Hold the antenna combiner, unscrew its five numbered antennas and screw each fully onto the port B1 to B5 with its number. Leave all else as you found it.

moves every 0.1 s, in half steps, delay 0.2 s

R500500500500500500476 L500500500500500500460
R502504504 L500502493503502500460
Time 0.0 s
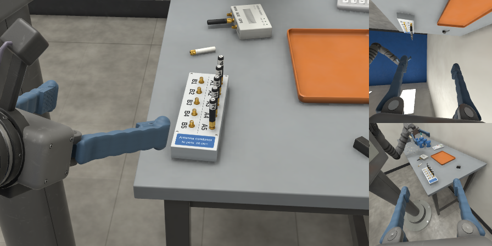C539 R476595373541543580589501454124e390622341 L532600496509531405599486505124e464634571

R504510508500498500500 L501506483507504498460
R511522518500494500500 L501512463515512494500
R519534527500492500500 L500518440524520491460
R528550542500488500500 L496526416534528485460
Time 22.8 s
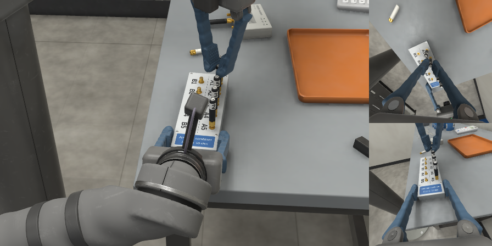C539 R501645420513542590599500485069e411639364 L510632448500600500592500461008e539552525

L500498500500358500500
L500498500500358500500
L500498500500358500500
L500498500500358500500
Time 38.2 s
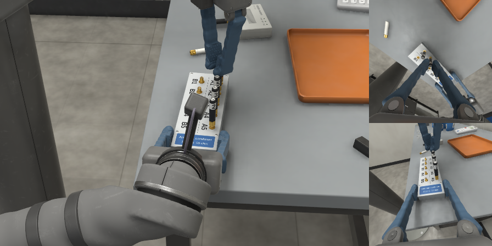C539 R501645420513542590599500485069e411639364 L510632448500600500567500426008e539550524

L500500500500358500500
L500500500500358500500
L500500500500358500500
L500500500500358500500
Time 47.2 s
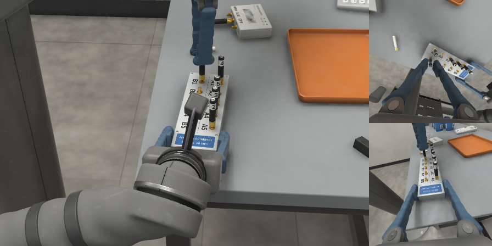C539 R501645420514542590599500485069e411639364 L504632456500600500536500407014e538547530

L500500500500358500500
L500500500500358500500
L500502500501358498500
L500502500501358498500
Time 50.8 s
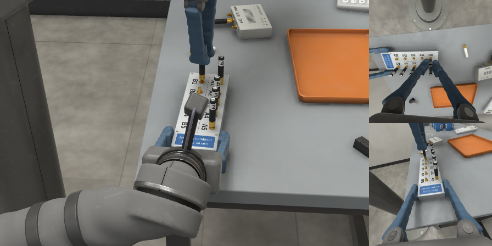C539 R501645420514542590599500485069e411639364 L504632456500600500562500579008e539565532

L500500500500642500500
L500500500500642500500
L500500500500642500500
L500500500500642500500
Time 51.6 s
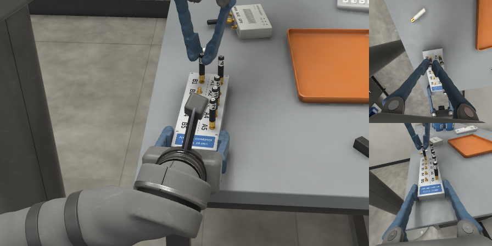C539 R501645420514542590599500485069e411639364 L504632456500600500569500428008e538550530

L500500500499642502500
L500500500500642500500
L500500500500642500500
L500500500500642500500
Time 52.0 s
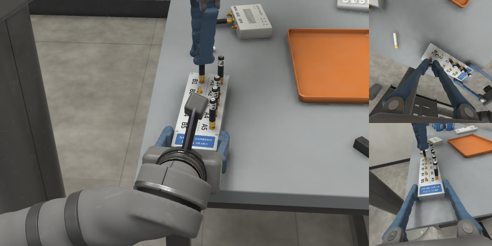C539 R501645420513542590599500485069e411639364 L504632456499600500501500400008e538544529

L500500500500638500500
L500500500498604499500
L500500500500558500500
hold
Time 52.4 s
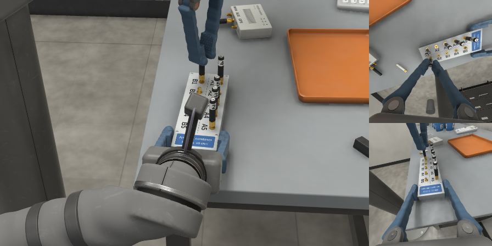C539 R501645420513542590599500485069e411639364 L504632456500600500429500430008e537539528

L500500500500504500500
hold
L500500500500500500510
L500500500500500500505
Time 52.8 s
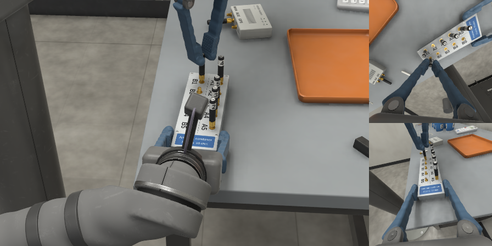C539 R501645420513542590599500485069e411639364 L504632456500600500423500436008e536538528

hold
hold
hold
hold
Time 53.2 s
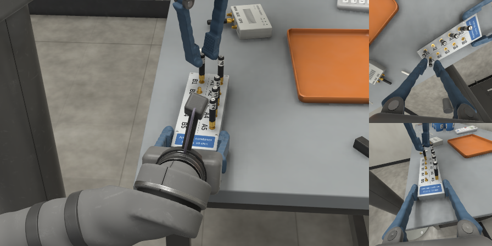C539 R501645420513542590599500485069e411639364 L504632456500600500423500436014e536538528

L500500500500496500500
L500500500500462500500
L500500500500414500500
L500500500500378500500
L500500500500362500500
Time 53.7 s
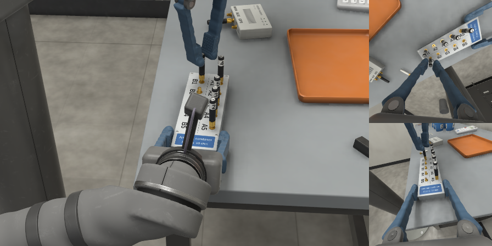C539 R501645420513542590599500485069e411639364 L504632456500600500437500422014e537540528

L500500500500358500500
L500500500500358500500
L500500500500358500500
L500500500500358500500
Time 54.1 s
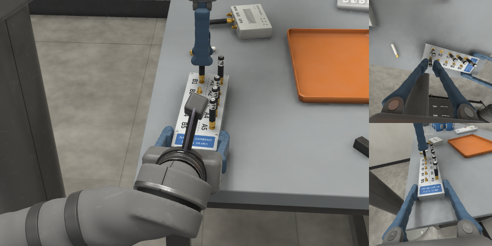C539 R501645420513542590599500485069e411639364 L504632456500600500516500401014e538546530

L500500500500358500500
L500500500500358500500
L500500500501358498500
L500502500501358498500
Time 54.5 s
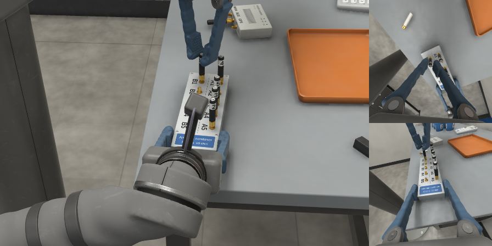C539 R501645420513542590599500485069e411639364 L504632456500600500585500448014e538552531

L500502500500358500500e502534501
L500500500500358500500
L500500500500358500500
L500500500500358500500
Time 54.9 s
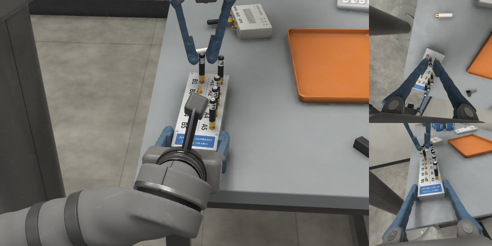C539 R501645420513542590599500485069e411639364 L504632456500600500592500540014e539559532

L500500500500358500500
L500500500500358500500
L500500500501358498500
L500502500501358498500
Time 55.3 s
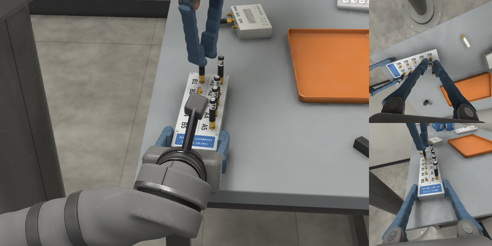C539 R501645420513542590599500485069e411639364 L504632456500600500529500596014e539566532

L498500499500358500500
L498500499500358500500
L500500500500358500500
L500502500502362501500
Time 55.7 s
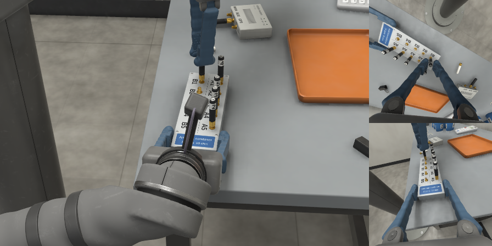C539 R501645420513542590599500485069e411639364 L504632456500600500447500585014e538574532

L500502500500396500500
L500500500500442500500
hold
L500500500
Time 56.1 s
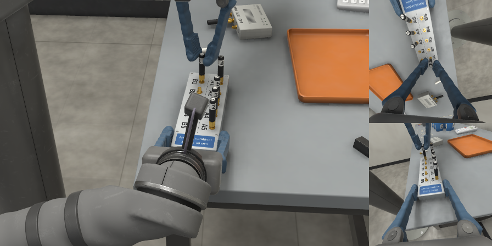C539 R501645420513542590599500485069e411639364 L504632456500600500410500544014e537581532

hold
L500500500500502500487
hold
hold
L500500500
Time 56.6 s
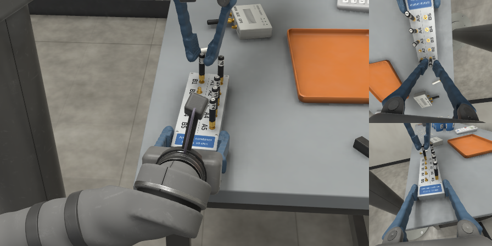C539 R501645420513542590599500485069e411639364 L504632456500600500410500543012e537581532

L500500500500502500500
L500500500500538500500
L500500500500584500500
L500500500500622500500
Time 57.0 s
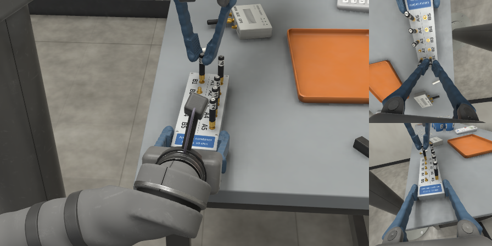C539 R501645420514542590599500485069e411639364 L504632456500600500410500544008e537581532

L500500500500638500500
L500500500500642500500
L500500500500642500500
L500500500498642499500
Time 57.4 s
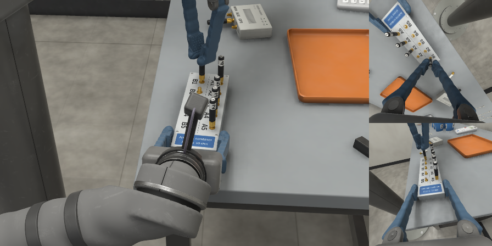C539 R501645420514542590599500485069e411639364 L504632456499600500460500592008e538573532

L500500500498642499500
L500500500498642499500
L500500500500642500500
L500500500500642500500
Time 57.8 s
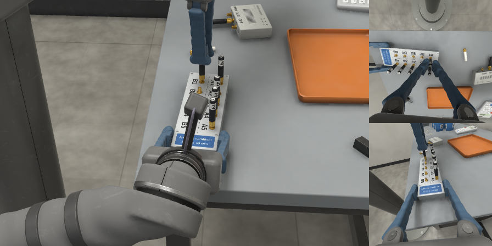C539 R501645420514542590599500485069e411639364 L504632456500600500543500590008e539564532

L500500500500642500500
L500500500500642500500
L500500500500642500500
L500500500500642500500
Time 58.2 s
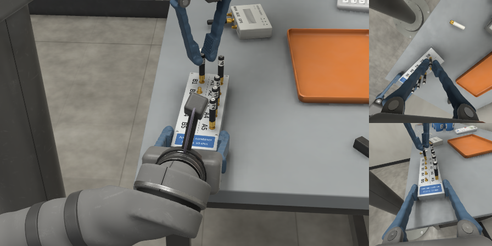C539 R501645420514542590599500485069e411639364 L504632456500600500597500526008e539557531

L500500500500642500500
L500500500500642500500
L500500500500642500500
L500500500500642500500
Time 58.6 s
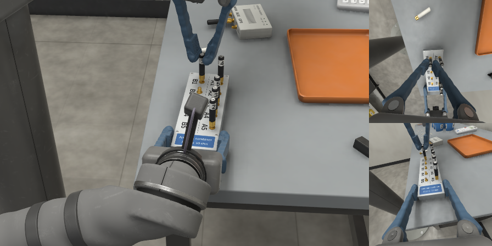C539 R501645420514542590599500485069e411639364 L504632456500600500583500444008e538550530

L500500500500642500500
L500500500500642500500
L500500500500642500500
L500500500500642500500
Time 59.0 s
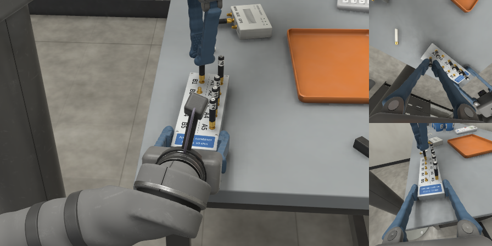C539 R501645420514542590599500485069e411639364 L504632456500600500512500401008e538544529

L500500500500638500500
L500500500500604500500
L500500500500558500500
hold
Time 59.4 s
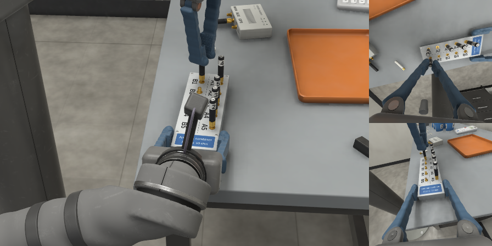C539 R501645420514542590599500485069e411639364 L504632456500600500434500425008e537538528

hold
hold
L500500500500500500510
L500500500500500500505
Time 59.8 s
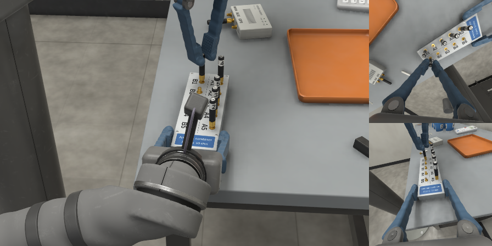C539 R501645420514542590599500485069e411639364 L504632456500600500423500436008e536538527

hold
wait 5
L500500500500496500500
L500500500500460500500
L500500500500414500500
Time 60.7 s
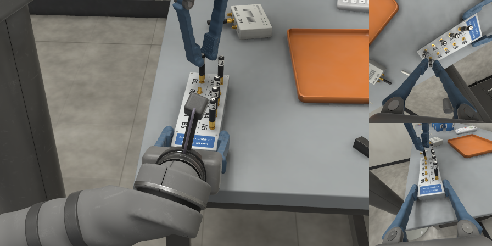C539 R501645420514542590599500485069e411639364 L504632456500600500423500436013e536538527

L499500502500378500500
L499500502500364500500
L499500502500360500500
L500500500500358500500
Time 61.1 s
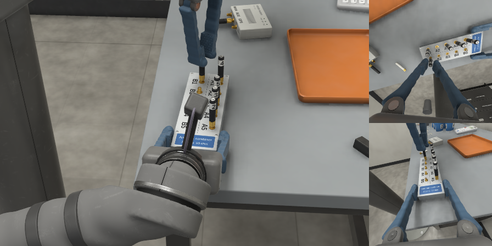C539 R501645420514542590599500485069e411639364 L504632456500600500464500407013e537542529

L501500498500358500500
L500500500500358500500
L500500500501358498500
L500500500501358498500
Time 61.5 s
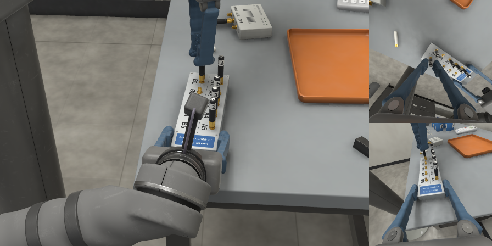C539 R501645420514542590599500485069e411639364 L504632456500600500546500411013e538549530

L500500500500358500500
L500500500500358500500
L499502502500358500500
L498502499501358498500
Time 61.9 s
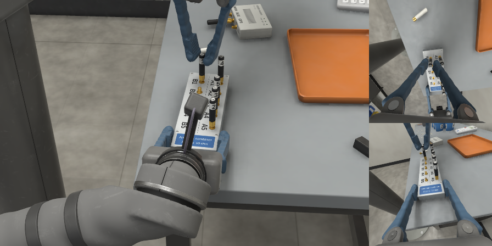C539 R501645420514542590599500485069e411639364 L504632456500600500597500477013e539555531

L500502500501358498500
L500500500500358500500e499536502
L500500500500358500500
L500500500500358500500
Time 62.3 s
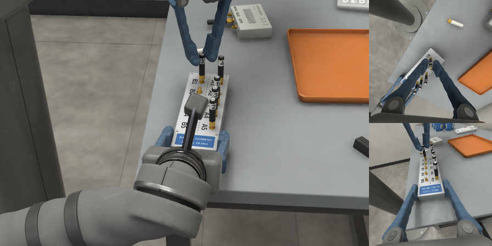C539 R501645420514542590599500485069e411639364 L504632456500600500581500558013e539563532

L500500500501358498500
L500500500501358498500
L500500500501358498500
L500500500500358500500
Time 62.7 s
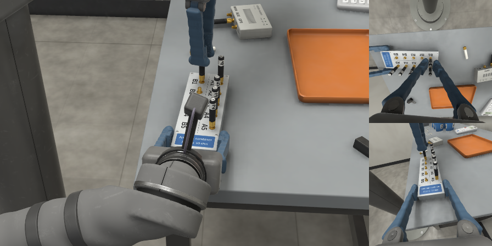C539 R501645420514542590599500485069e411639364 L504632456500600500498500600013e538570532

L500500500500358500500
L500500500500360500500
L498502499500396500500
L498502499500442500500
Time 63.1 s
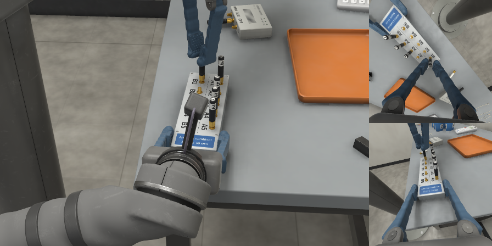C539 R501645420514542590599500485069e411639364 L504632456500600500430500572013e537578532

L500500500
hold
hold
L500500500500502500487
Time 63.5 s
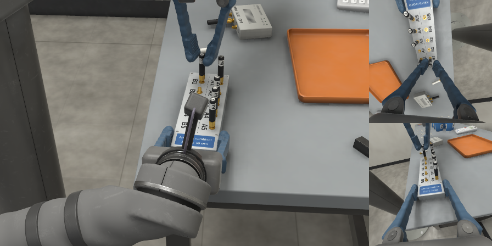C539 R501645420514542590599500485069e411639364 L503632456500600500409500542013e537581532

hold
hold
hold
hold
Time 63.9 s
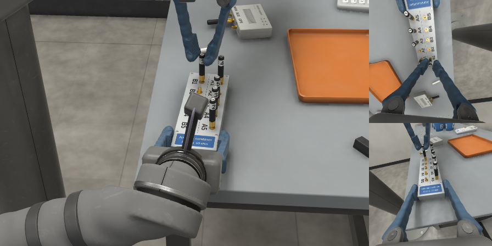C539 R501645420513542590599500485069e411639364 L504632456500600500410500543010e537581532

hold
L500500500500502500500
L500500500500538500500
L500500500500584500500
L500500500500622500500
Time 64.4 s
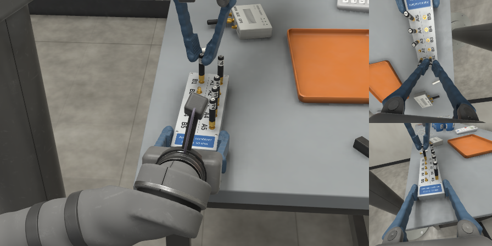C539 R501645420513542590599500485069e411639364 L504632456500600500412500548008e537580532

L500500500500638500500
L500500500500640500500
L500500500498642499500
L500500500498642499500
